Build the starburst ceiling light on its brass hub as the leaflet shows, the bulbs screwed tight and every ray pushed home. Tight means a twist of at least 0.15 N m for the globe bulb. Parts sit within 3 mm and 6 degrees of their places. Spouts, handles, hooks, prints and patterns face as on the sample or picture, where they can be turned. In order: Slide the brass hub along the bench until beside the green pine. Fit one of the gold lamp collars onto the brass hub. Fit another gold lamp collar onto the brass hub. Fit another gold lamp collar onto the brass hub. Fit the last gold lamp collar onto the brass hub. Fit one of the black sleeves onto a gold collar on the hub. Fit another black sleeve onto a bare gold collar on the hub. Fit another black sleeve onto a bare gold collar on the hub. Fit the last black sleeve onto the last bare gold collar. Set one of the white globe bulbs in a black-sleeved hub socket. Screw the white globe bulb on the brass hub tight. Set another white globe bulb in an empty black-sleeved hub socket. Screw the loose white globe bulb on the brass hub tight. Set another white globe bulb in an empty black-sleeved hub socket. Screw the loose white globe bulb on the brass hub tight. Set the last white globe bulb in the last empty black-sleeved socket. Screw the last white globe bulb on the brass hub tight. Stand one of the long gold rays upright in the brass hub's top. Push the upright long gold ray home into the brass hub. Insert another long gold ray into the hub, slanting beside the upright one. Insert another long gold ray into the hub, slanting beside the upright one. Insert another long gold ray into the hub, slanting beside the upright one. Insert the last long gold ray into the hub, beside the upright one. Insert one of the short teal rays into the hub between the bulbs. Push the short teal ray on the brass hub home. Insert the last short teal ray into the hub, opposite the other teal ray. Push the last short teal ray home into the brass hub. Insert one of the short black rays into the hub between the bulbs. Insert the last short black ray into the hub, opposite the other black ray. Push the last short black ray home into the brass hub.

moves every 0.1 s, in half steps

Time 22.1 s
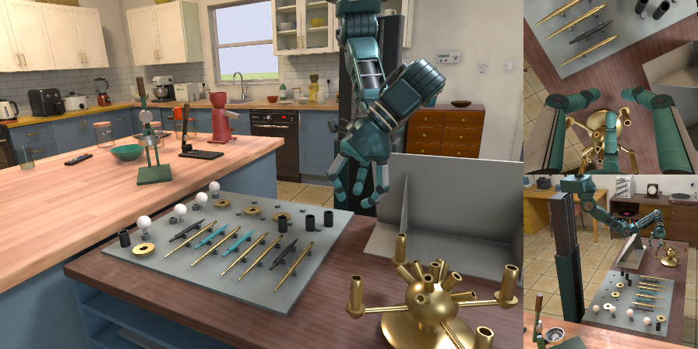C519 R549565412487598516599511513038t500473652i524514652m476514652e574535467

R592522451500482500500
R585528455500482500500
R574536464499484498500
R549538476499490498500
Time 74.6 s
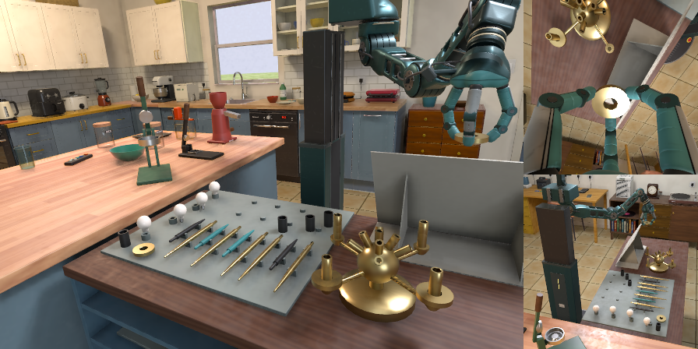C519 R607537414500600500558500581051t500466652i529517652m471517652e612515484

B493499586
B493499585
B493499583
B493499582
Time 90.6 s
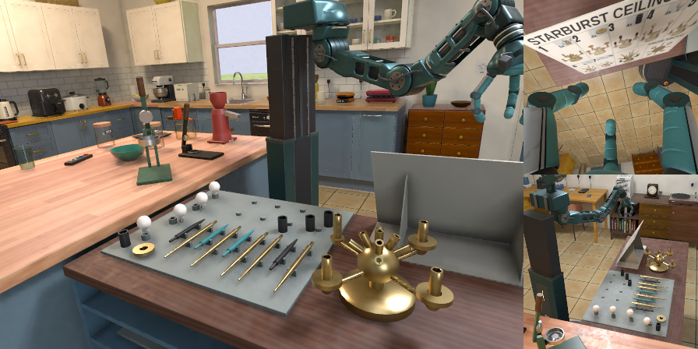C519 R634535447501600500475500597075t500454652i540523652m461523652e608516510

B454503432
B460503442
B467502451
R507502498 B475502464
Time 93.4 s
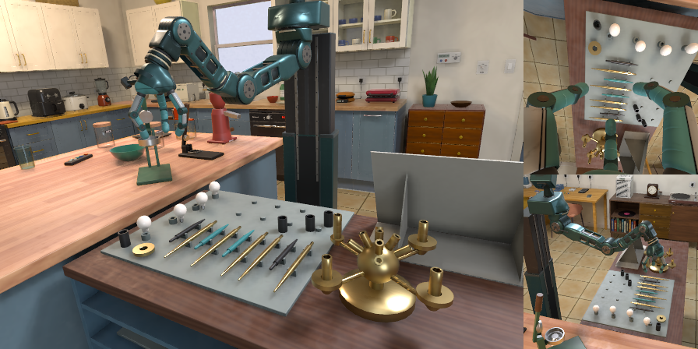C519 R435535463501600500579500561075t500454652i540523652m461523652e483516516

B504501464
R504500499 B503501473
B502501483
R505498496 B501501493
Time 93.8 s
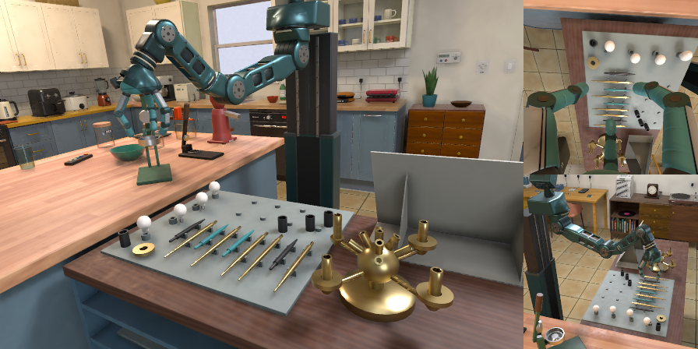C519 R426535470501600499583500555075t500454652i540523652m461523652e476516520

hold
hold
hold
hold
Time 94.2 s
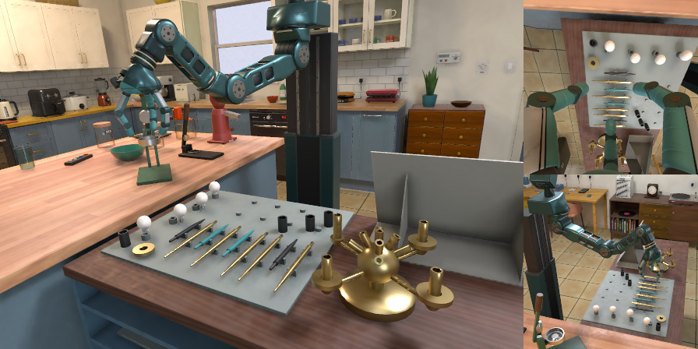C519 R426535470501600500583500555075t500454652i540523652m461523652e475516520

hold
B500500500 E501500
E512500
E533500
E563500
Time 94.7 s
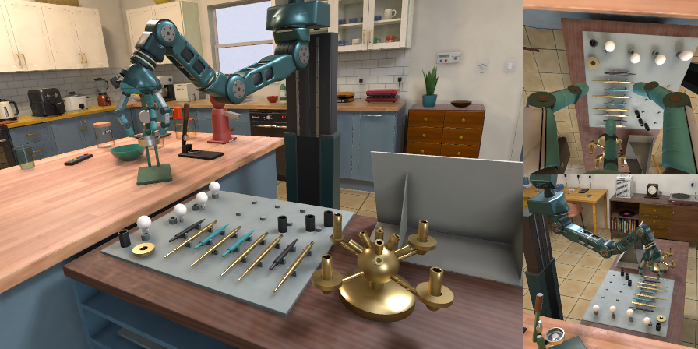C519 R426535470500600500583500555075t500454652i540523652m461523652e476516520

E593500
E621500
E643500
E659500
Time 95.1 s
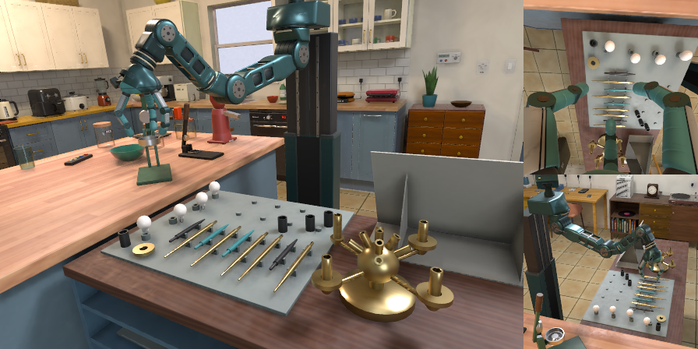C519 R426535470501600500583500555075t500454652i540523652m461523652e476516520

E667500
E667500
E658500
E642500
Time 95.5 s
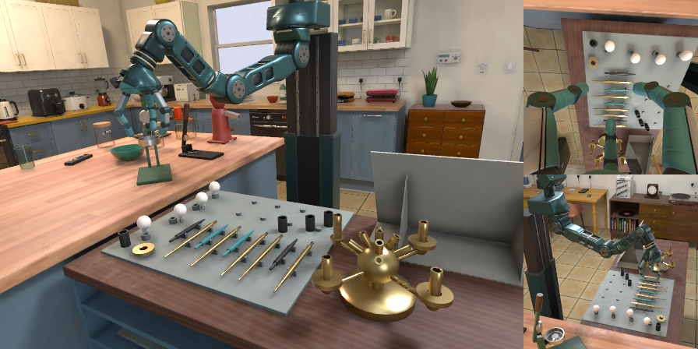C519 R426535470501600500583500555075t500454652i540523652m461523652e476516520

E619500
E590500
E557500
hold
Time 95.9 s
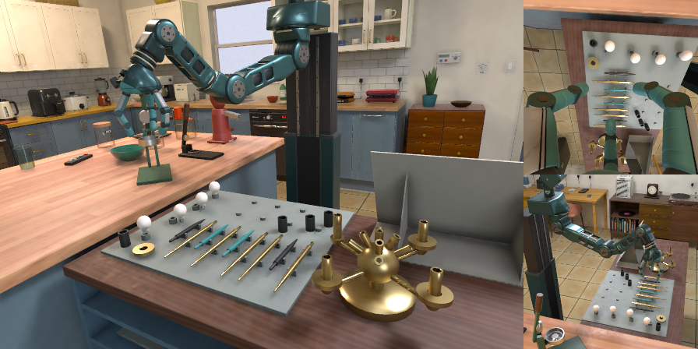C519 R426535470500600500583500555075t500454652i540523652m461523652e476516520

hold
hold
hold
hold
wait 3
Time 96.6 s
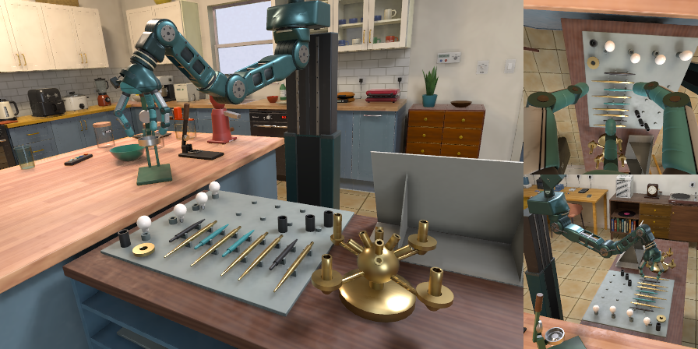C519 R426535470500600500583500555075t500454652i540523652m461523652e476516520

B502500500
B503500500
B505500499
B506500498
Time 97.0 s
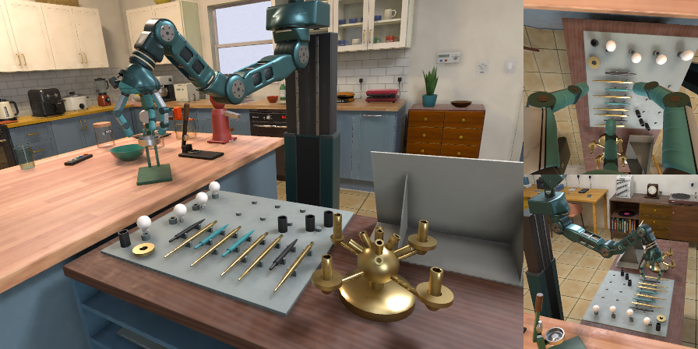C519 R426534468500600500583500556075t500454652i540523652m461523652e475516519

B507500498
B508500498
B509500498
B509500498
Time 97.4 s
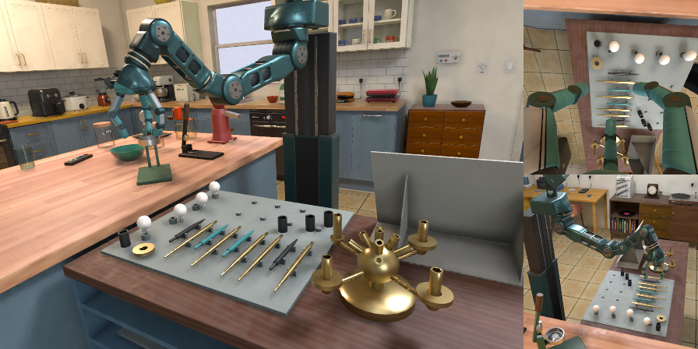C519 R423535466500600500583500555075t500454652i540523652m461523652e473516516

B510500498
B511500498
B511500498
B510500498
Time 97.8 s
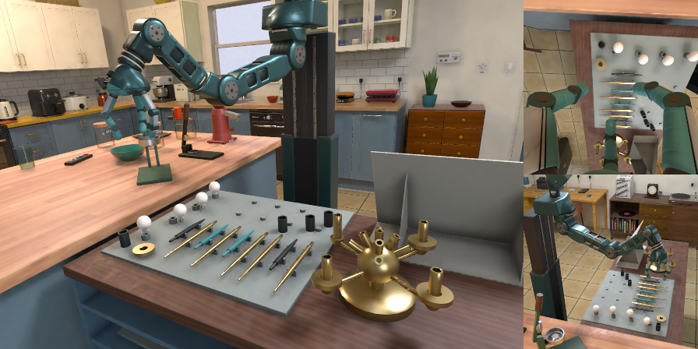C519 R421535462501600500584500555075t500454652i540523652m461523652e471516512

B510500499
B510500499
B509500499
B509500499
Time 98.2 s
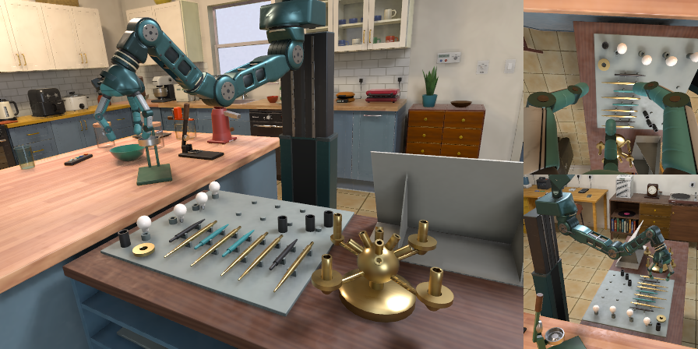C519 R418535459501600500584500555075t500454652i540523652m461523652e469516509

B508500500
B506500500
B505500500
hold
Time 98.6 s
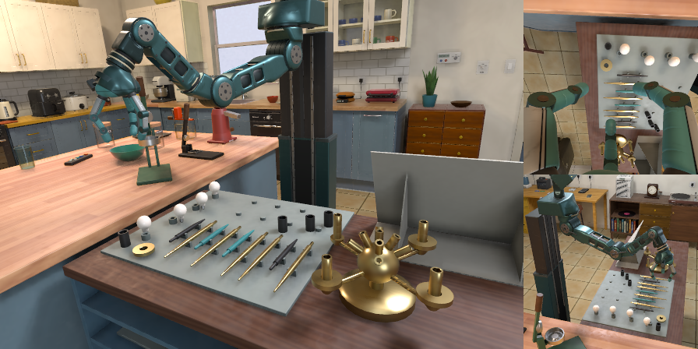C519 R417535457501600500584500555075t500454652i540523652m461523652e467516507

B502500501
hold
hold
B500500500
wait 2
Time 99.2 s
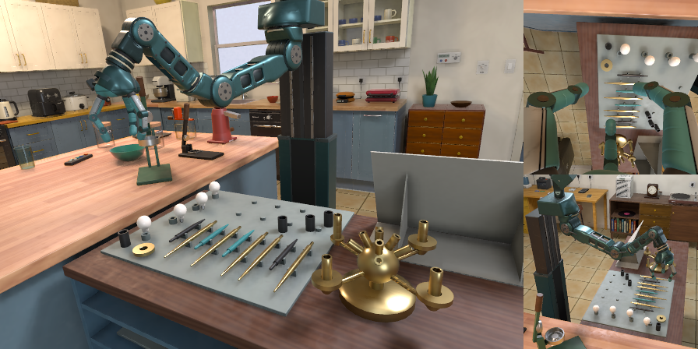C519 R417535457500600500584500555075t500454652i540523652m461523652e467516506

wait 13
B499500503
B498500510
B496500522
R504498499 B494500534
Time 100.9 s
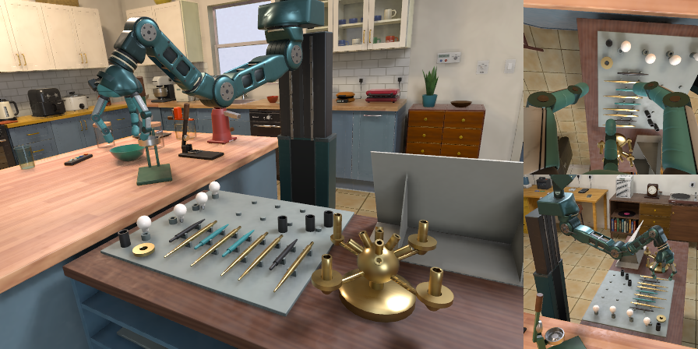C519 R420535455501600500582500557075t500454652i540523652m461523652e469516505

B491500544
B489499553
B488499562
R502500502 B487499569
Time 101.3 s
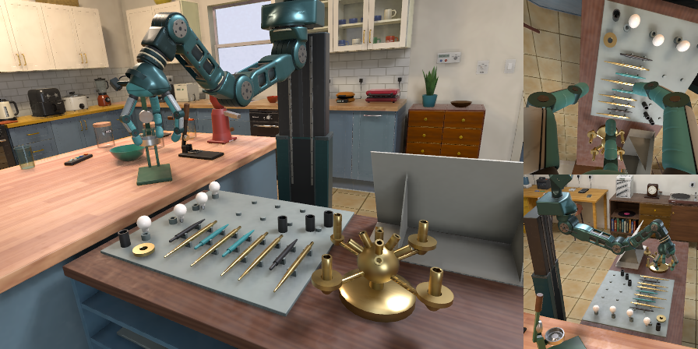C519 R443534443501600500573500568075t500454652i540523652m461523652e484516501

R502500500 B485499574
B484499578
B484499582
B484499584
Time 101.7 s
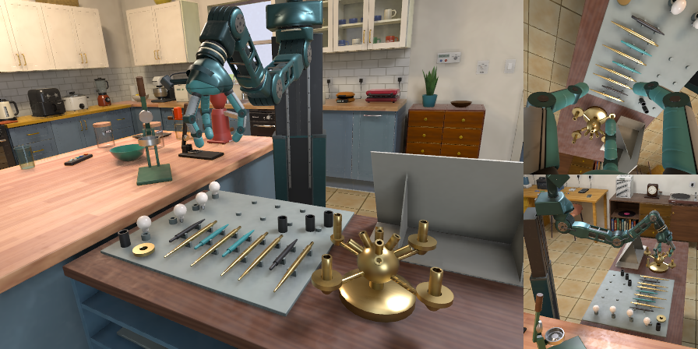C519 R480535433501600500556500583075t500454652i540523652m461523652e506516498

B483499584
R500500500 B483499581
B484499578
B486499574
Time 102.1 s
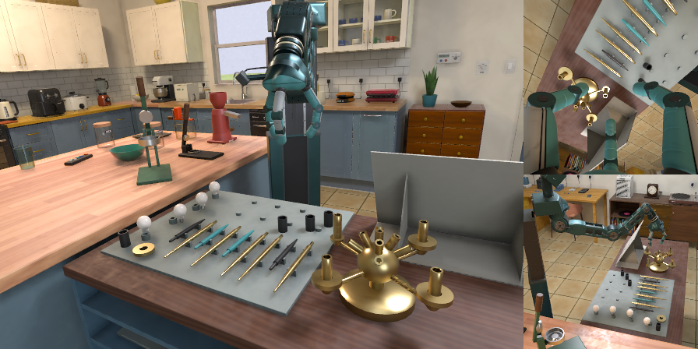C519 R519535431501600500535500594075t500454652i540523652m461523652e530516501

B487499568
B488499560
B490499551
R496500500 B492499540
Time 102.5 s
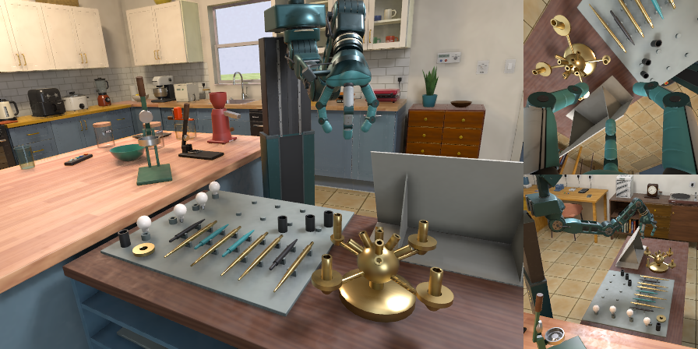C519 R550535436500600500518500598075t500454652i540523652m461523652e548516506

B494499530
B496500519
R497500498
B499500496
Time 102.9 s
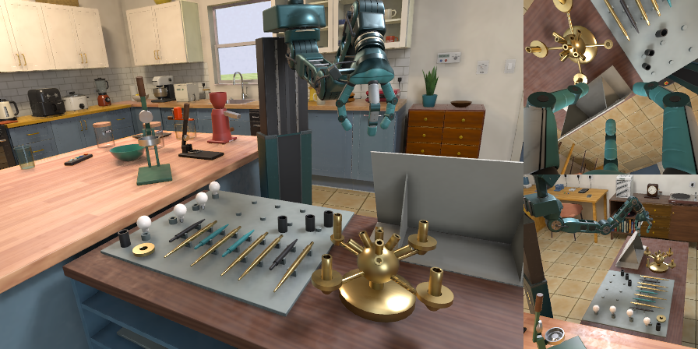C519 R560534439500600500511500599075t500454652i540523652m461523652e553516509

B500500485
B501500474
R496500500 B502500463
B503500453
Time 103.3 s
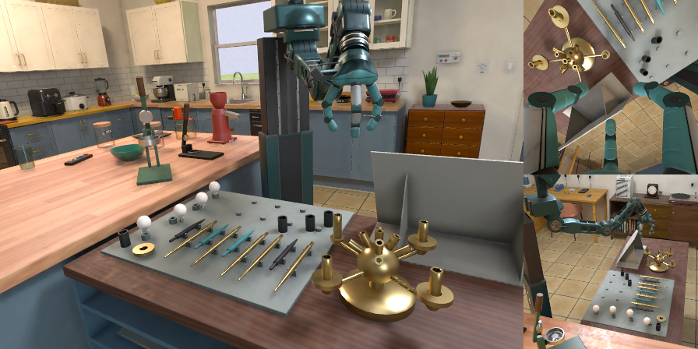C519 R548534437500600500518500598075t500454652i540523652m461523652e546516508

R496500500 B503500445
B503499437
B504499430
R497500501 B504499425
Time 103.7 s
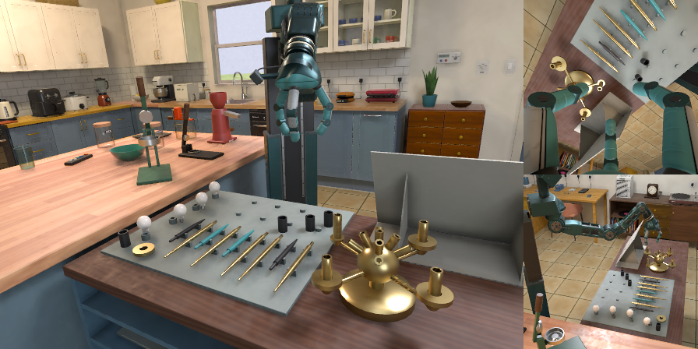C519 R521535436501600500533500594075t500454652i540523652m461523652e528516506

B504499422
B504499419
B504499418
B504499419
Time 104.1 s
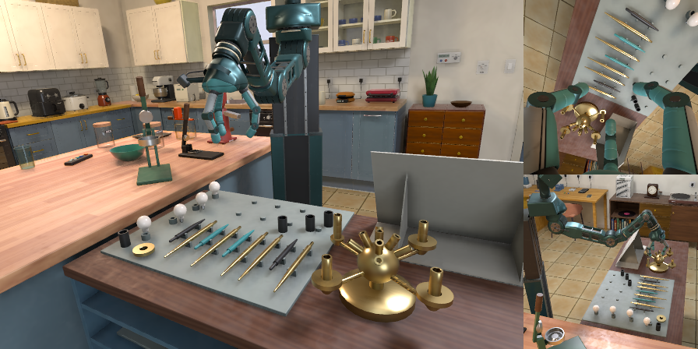C519 R482535442501600500554500584075t500454652i540523652m461523652e504516508

B504499421
B504499424
B504499430
B503499437
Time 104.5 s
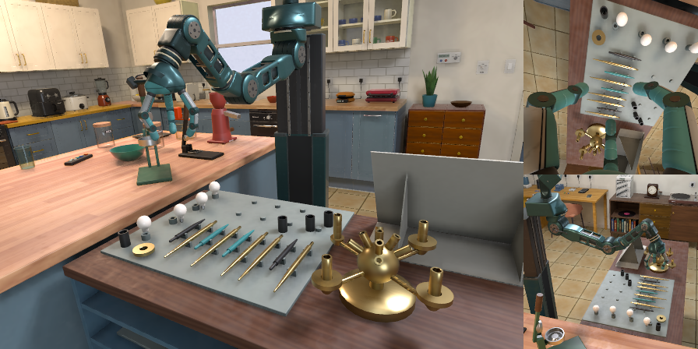C519 R441535459501600500573500568075t500454652i540523652m461523652e483516516

B503499444
R504500499 B502499453
B502500463
B501500474
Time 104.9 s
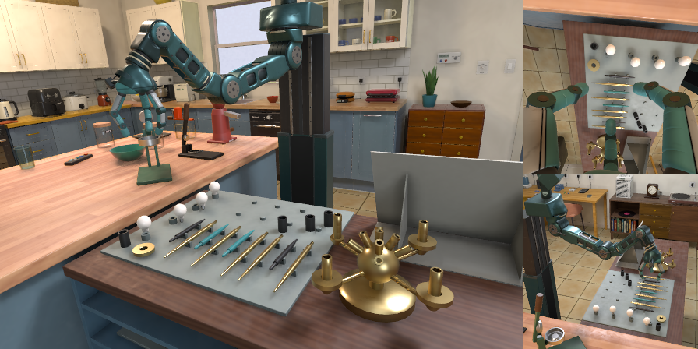C519 R421535472501600499582500557075t500454652i540523652m461523652e470516523

B501500484
R503498497
hold
hold
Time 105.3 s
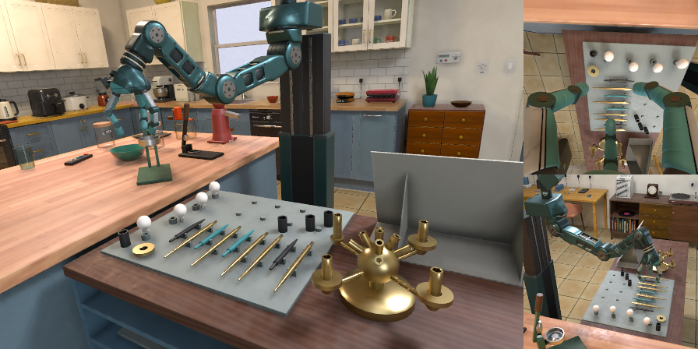C519 R418535475501600500584500554075t500454652i540523652m461523652e468516524

hold
hold
hold
hold
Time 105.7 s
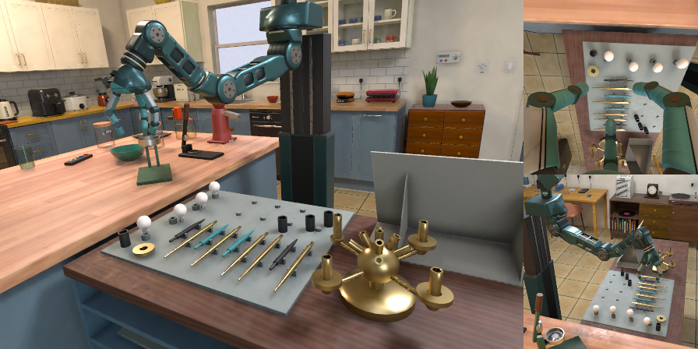C519 R418534475501600500584500555075t500454652i540523652m461523652e468516524

B501500500
B502500500
B504500500
B506500500
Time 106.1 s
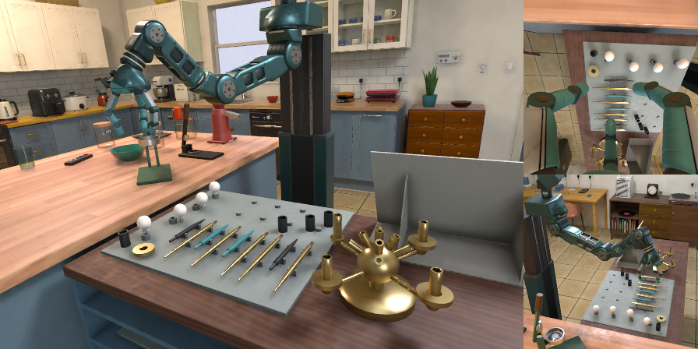C519 R418534474500600500584500554075t500454652i540523652m461523652e468516523

B507500501
B508500501
B509500501
B510500501
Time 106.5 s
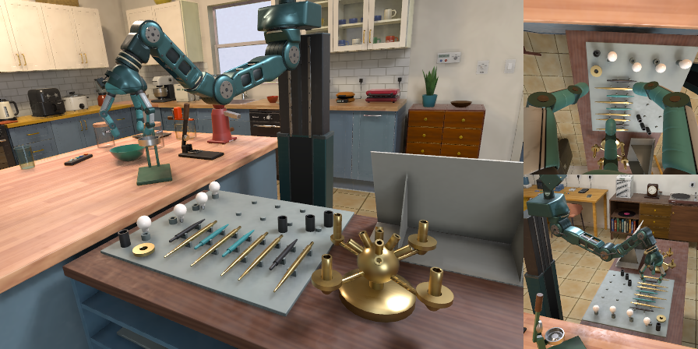C519 R416534472501600500584500554075t500454652i540523652m461523652e466516521

B510500501
B510500501
B510500501
B511500501
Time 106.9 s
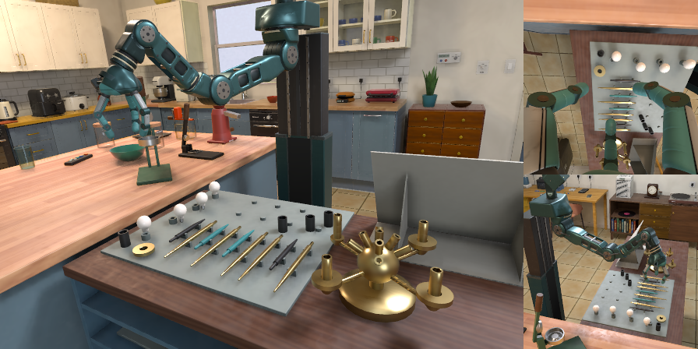C519 R414534467501600500584500555075t500454652i540523652m461523652e464516517

B511500500
B510500500
B508500500
B507500501
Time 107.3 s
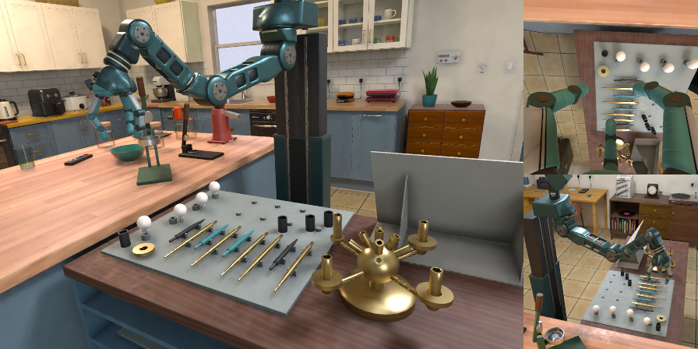C519 R412535463501600500584500555075t500454652i540523652m461523652e462516513

B506500500
B505500500
B504500500
hold
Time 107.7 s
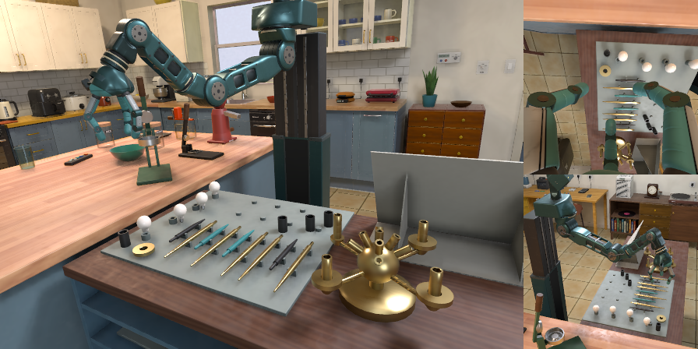C519 R411534461501600500584500555075t500454652i540523652m461523652e461516511

hold
hold
hold
hold
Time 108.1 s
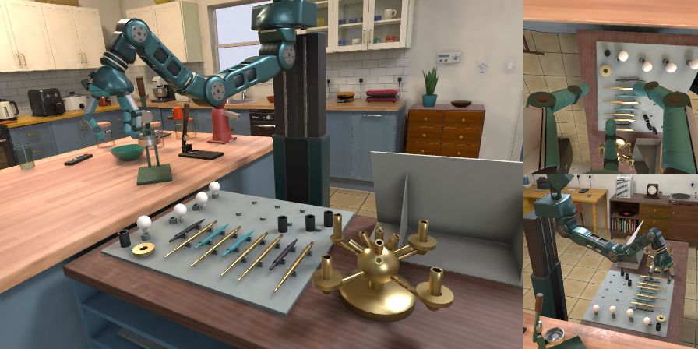C519 R411534461500600500584500555075t500454652i540523652m461523652e461516511

hold
hold
hold
hold
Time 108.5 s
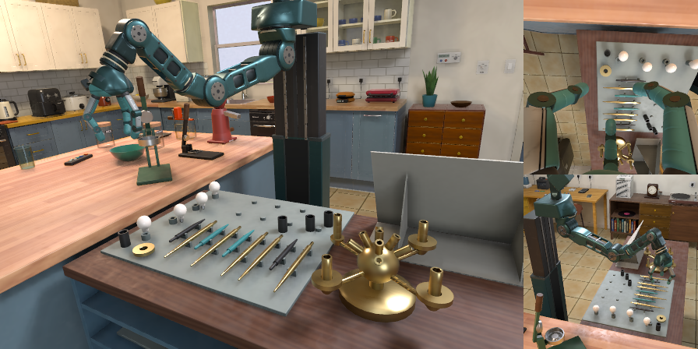C519 R411534461501600500584500555075t500454652i540523652m461523652e461516511

hold
hold
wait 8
R500506500e500506500
R500520500e500520500
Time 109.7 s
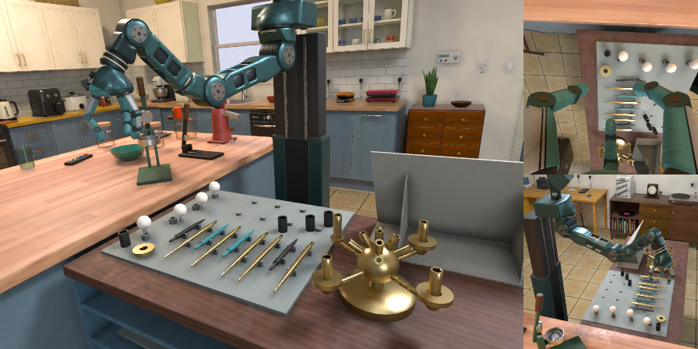C519 R411535461500600500584500555075t500454652i540523652m461523652e461516511

R500536500e500536500
R500548500e500548500
R500556500e501554502
R500554500e501552502
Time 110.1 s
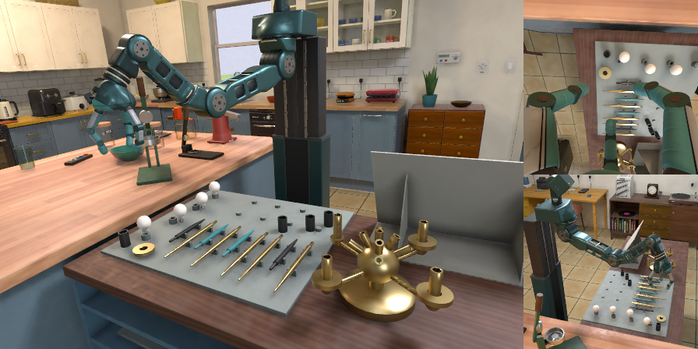C519 R411545461500600500584500555075t500454652i540523652m461523652e461526511

R500546500e500546500
R500540500e500542500
R500532500e499536498
R500518500e499522498
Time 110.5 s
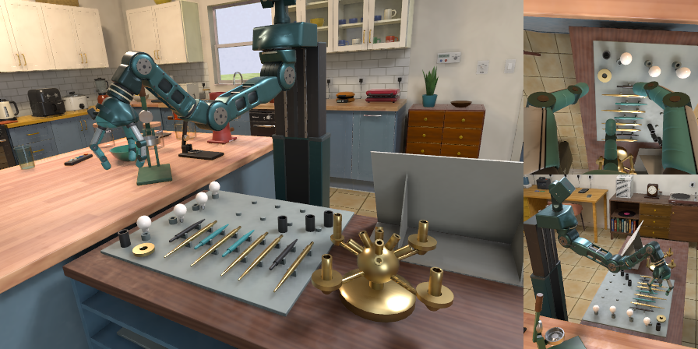C519 R411554461500600500584500555075t500454652i540523652m461523652e461535511

hold
hold
hold
hold
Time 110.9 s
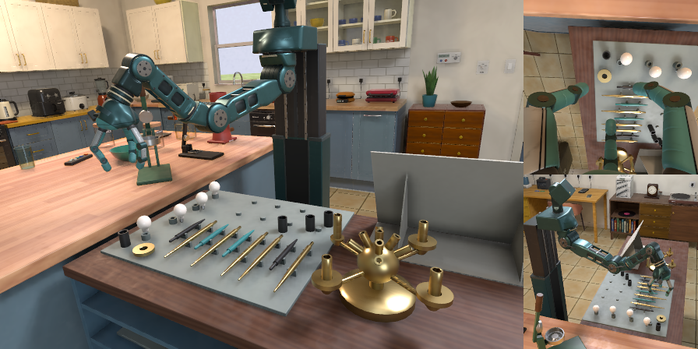C519 R411554461500600500584500555075t500454652i540523652m461523652e461535511

R503520495500502500500
R503544489
R505568482502504499500
R506582479502508499500
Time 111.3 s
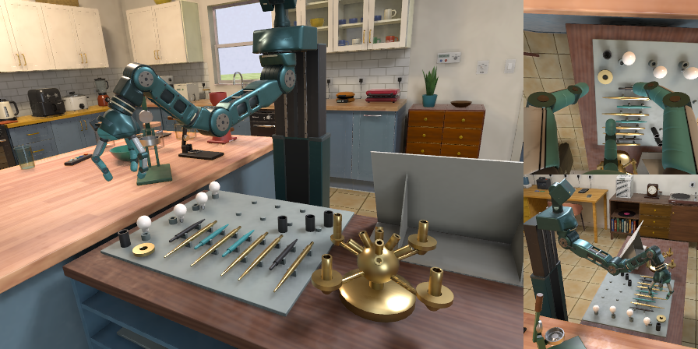C519 R412562459501600500585499553075t500454652i540523652m461523652e463539511

R507596477500508500500
R509602476500508500500
R510604478500508500500
R513604481499508503500
